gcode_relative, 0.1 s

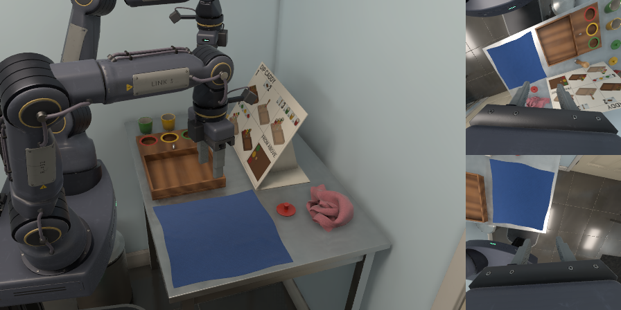R 420 -178 351, -1 0 -100, 39 -92 0, 51. L 462 153 420, 0 0 -100, 30 96 0, 56. Base. Camera 323 -946 900, 15 81 -56, 98 -17 2

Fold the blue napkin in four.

T1 G91 G1 X4.6 Y2.4 Z-25.2 A0.0 B-0.2 C7.9 S47.4
T2 G91 G1 X-1.8 Y-4.6 Z-29.0 A0.0 B0.1 C-5.8 S49.3
